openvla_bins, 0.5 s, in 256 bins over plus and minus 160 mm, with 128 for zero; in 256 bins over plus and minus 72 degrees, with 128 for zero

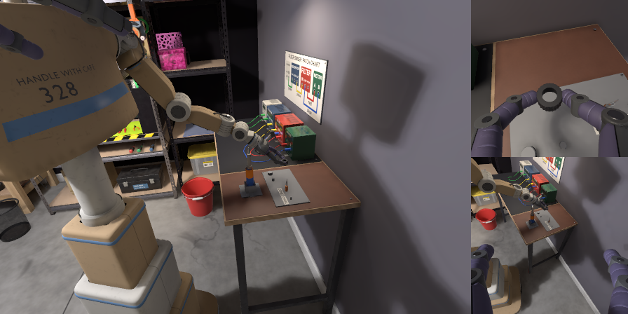R -168 -118 233, 45 10 89, 89 5 -46, 126, tips 0 -74 146, 0 74 147. L 213 17 1056, 82 53 22, -8 48 -87, 24, tips 0 21 145, 0 -20 146. Base. Camera 1468, -7 -88 -48

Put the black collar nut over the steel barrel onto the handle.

129 128 128 128 128 128 255 128 128 128 128 128 128 118 117 120 128 129 128 19 128 128 128 128 128 128 128 128 128
